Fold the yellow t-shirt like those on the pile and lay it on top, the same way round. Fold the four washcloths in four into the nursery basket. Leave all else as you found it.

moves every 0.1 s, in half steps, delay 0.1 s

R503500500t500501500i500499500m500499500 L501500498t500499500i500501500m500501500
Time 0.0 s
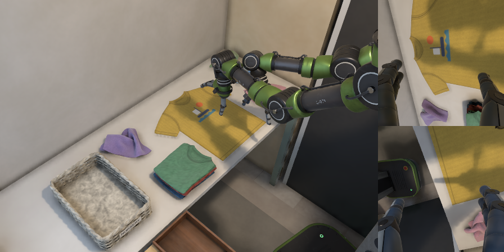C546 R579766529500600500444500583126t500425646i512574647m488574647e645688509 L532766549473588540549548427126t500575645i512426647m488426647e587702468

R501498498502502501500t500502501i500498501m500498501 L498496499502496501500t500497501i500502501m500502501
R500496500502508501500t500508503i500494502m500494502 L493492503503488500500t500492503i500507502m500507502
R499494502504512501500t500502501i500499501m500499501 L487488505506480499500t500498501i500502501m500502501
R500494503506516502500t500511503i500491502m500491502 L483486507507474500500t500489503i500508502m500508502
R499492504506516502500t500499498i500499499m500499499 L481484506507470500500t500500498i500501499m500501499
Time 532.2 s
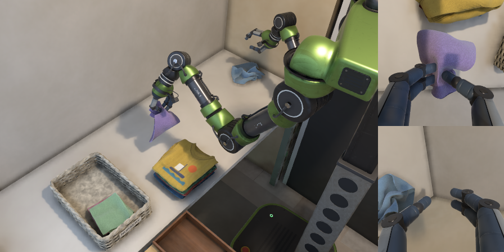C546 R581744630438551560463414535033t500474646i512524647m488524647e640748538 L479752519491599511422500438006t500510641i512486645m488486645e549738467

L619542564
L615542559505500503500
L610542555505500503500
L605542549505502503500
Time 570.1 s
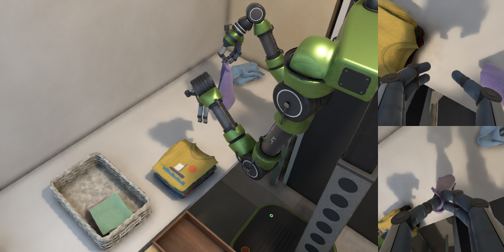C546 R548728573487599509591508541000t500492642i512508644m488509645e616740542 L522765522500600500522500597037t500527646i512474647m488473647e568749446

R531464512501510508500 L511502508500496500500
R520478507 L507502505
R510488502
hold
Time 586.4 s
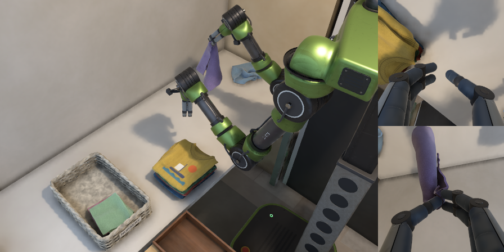C546 R533722598451580535431489429000t500493641i512508644m488507643e604736538 L503763526501600500497500600015t500517645i512485646m488484647e558745453

L499512519503524510500
L498514523505530511500t500501500
L499516529508534510500i500499500
L499516533508536510500t500501500i500499500m500499500
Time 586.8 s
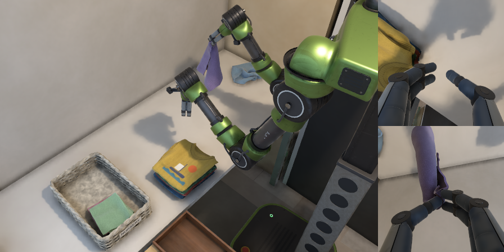C546 R533722598451580535431489429000t500493641i512508644m488507643e604736538 L503765529497600501507499600017t500518645i512484646m488483647e558745454

L499518536509538511500
L498518540510540514500t500501500i500499500
L502518543511542515500i500499500
L502516546514544515500t500501500i500499500m500499500
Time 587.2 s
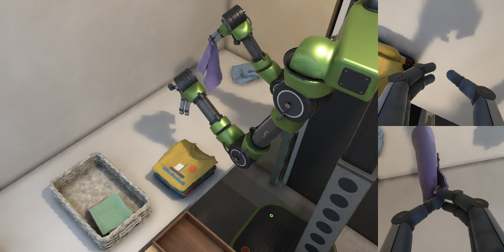C546 R533722598451580535431489429000t500493641i512508644m488507643e604736538 L502767534492599506527496596019t500518645i512483646m488483647e557745455

L504516549516546516500i500499500
L505516552517546517500t500501500i500499500m500499500
L507516556520546517500i500499500
L509516557522546518500t500501500i500499500m500499500
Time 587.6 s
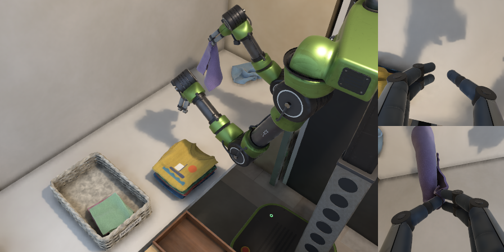C546 R533722598451580535431489429000t500493641i512508644m488507643e604736538 L502770542486598516549493587020t500519645i512482646m488482647e556744457

L512512560523546516500i500499500
L513510561525546517500t500501500i500499500m500499500
L515508562526544518500t500501500i500499500
L517508563529544518500t500501500i500499500m500499500
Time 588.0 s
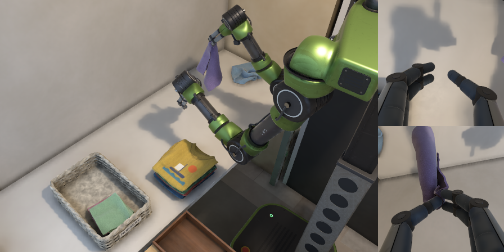C546 R533722598451580535431489429000t500493641i512508644m488507643e604736538 L503772551483594530569489571022t500520645i512481647m488481647e556743459

L520504563529542518500
L522502562530540516500t500501500i500499500m500498500
L523500561532538517500i500499500
L525498559532536517500t500501500i500499500
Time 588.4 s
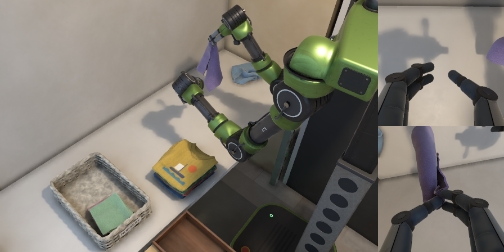C546 R533722598451580535431489429000t500493641i512508644m488507643e604736538 L506773562483586547585488552024t500521646i512480647m488480647e555742461

L524496556532534517500t500501500i500499500
L525494552533532516500t500501500i500499500
L526492550533530516500i500499500
R501500498 L525490547533528516500t500501500i500499500m500499500
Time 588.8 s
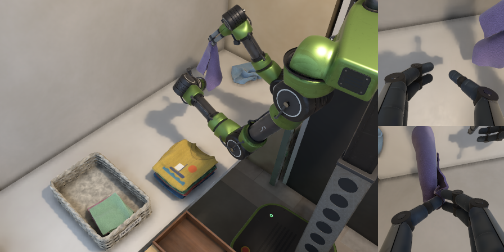C546 R533722598451580535431489429000t500493641i512508644m488507643e604736538 L509772571486576564594489533026t500522646i512479647m488479647e554741463

L525486544531526515500i500499500
L524486542531524515500t500501500i500499500
L522486538530520513500i500499500
L522488535528518512500t500501500i500499500m500499500
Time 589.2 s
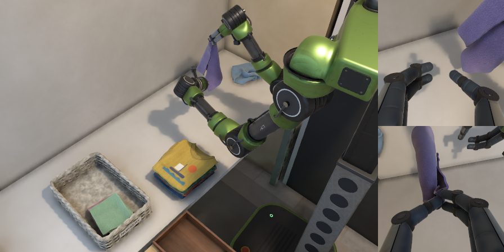C546 R533722598451580535431489429000t500493641i512508644m488507643e604736538 L513770579491563577598492518028t500523646i512478647m488478647e554740464

L521488529526516511500i500499500
L519486525525514510500t500501500i500499500m500498500
L518488523523514509500m500499499
L515488520520510509500
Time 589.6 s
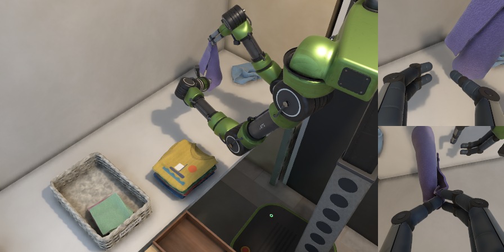C546 R533722598451580535431489429000t500493641i512508644m488507643e604736538 L516768584494551586600497508030t500524646i512477647m488477647e554740466

L511492512515508506500
L507494507509504504500
hold
hold
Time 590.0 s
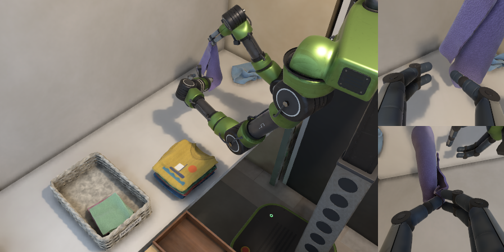C546 R533722598451580535431489429000t500493641i512508644m488507643e604736538 L518766587497543590600500503031t500525646i512476647m488476646e554739467

hold
hold
L503500502
L506500509
L512502518
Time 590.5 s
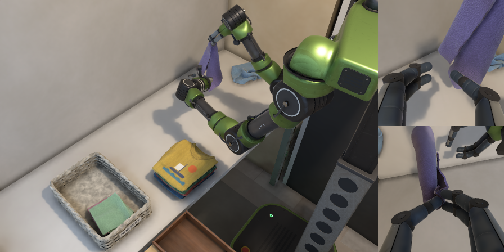C546 R533722598451580535431489429000t500493641i512508644m488507643e604736538 L518766587497542591600500503031t500525646i512476647m488476646e554739467

L515502528
L517502531
L516502533
L516502533
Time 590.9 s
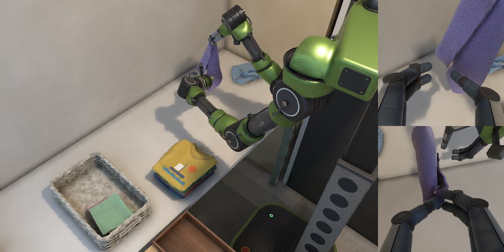C546 R533722598451580535431489429000t500493641i512508644m488507643e604736538 L520766591497542591600500503031t500525646i512476647m488476646e553738469

L514502532
L513504531
L509502529
L506502529
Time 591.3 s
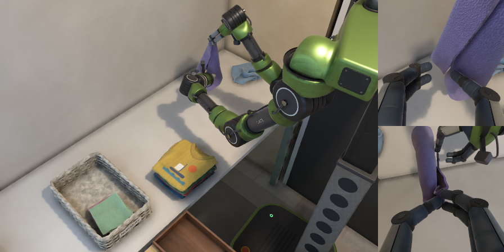C546 R533722598451580535431489429000t500493641i512508644m488507643e604736538 L522767596497542591600500503031t500525646i512476647m488476646e553736473

L504502525
L500500524
L497498522
L493500520500498500500
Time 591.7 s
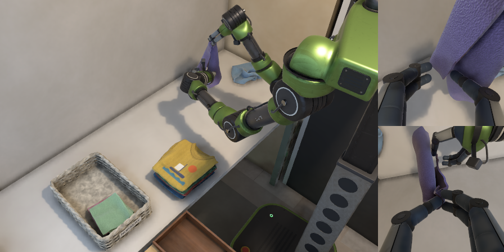C546 R533722598451580535431489429000t500493641i512508644m488507643e604736538 L522767601497542591600500503031t500525646i512476647m488476646e552734476

L490498518500496500500
L491500513500494500500
L490498510500494500500
hold
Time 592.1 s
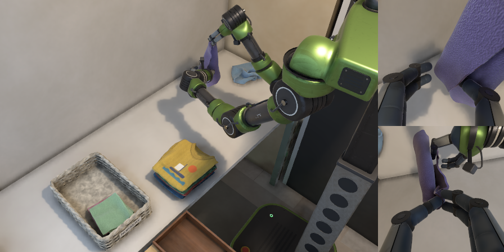C546 R533722598451580535431489429000t500493641i512508644m488507643e604736538 L520767603495542590600500505031t500525646i512476647m488476646e551732479

hold
L500500500
hold
hold
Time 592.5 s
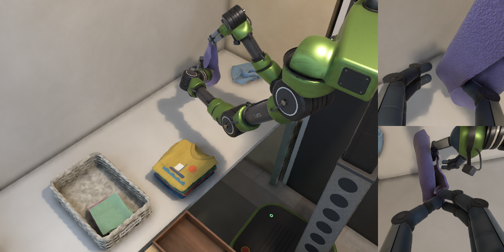C546 R533722598451580535431489429000t500493641i512508644m488507643e604736538 L520767604494542590600500506031t500525646i512476647m488476646e550731480

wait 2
L504500498t500499500i500501500m500501500
L505500496500498500500t500497500i500503500m500503500
Lt500495499i500504499
L506500495500496500500t500497500i500503500
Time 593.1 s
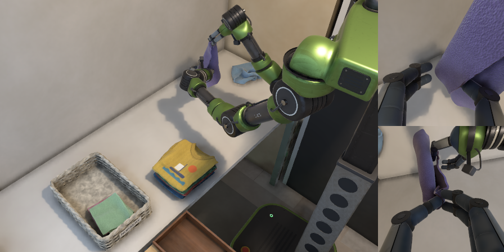C546 R533722598451580535431489429000t500493641i512508644m488507643e604736538 L520767604494542590600500507029t500524646i512477647m488477646e550731480

Lt500496499i500503499m500502500
L506500495500496500500t500491497i500507498m500507498
Lt500498500i500501500m500501500
L506500495500496500500t500494498i500505499m500505499
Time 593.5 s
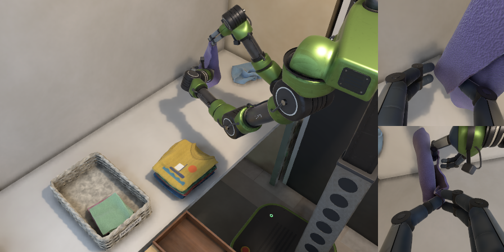C546 R533722598451580535431489429000t500493641i512508644m488507643e604736538 L520767604492543590600500508020t500518644i512482646m488481646e551732478

Lt500502502i500500501m500501501
L505502493500496500500t500497500i500502500m500502500
L505500493t500490496i500508497m500508497
L505500493502496501500t500500501i500501501m500501501
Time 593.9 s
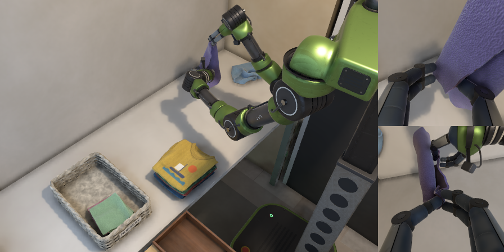C546 R533722598451580535431489429000t500493641i512508644m488507643e604736538 L521767603491543590599500510014t500516645i512484646m488484646e553733477

L505500496t500497499i500503499m500503499
L505502496500496500500t500490496i500508497m500509497
L505500496t500478488i500518492m500518492
L506500495500496500500t500478487i500518492m500518492
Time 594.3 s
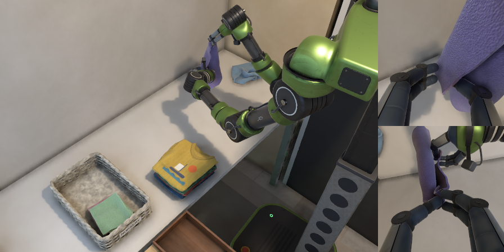C546 R533722598451580535431489429000t500493641i512508644m488507643e604736538 L521767603489542590599500512003t500509643i512489644m488489644e554735476

L505500493t500480488i500517492m500517492
L505500493500496500500t500480488i500517492
L505500493m500516492
L505500496500496500500i500517492
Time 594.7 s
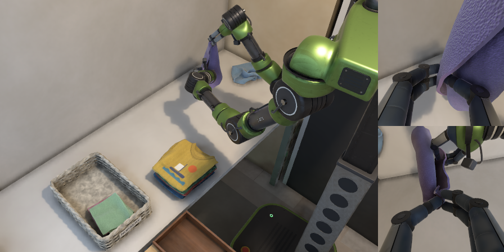C546 R533722598451580535431489429000t500493641i512508644m488507643e604736538 L522767602488542590599500514000t500505641i512492643m488493643e555736475

L505500496
hold
hold
hold
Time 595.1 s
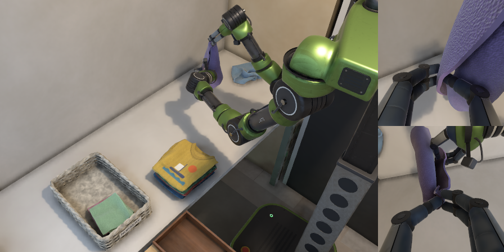C546 R533722598451580535431489429000t500493641i512508644m488507643e604736538 L522768602486543589599500515000t500505641i512492643m488493643e556736474

hold
hold
L501500498
hold
